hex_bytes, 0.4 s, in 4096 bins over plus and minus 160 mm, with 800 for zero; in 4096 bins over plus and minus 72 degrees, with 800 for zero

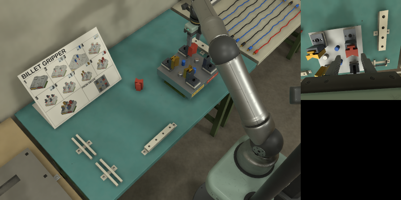R 207 1037 1056, 0 100 1, 74 0 67, 52. Base. Camera 1251, 0 82 57, 100 0 0

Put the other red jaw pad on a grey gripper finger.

9054BB5417FE802996877800800800
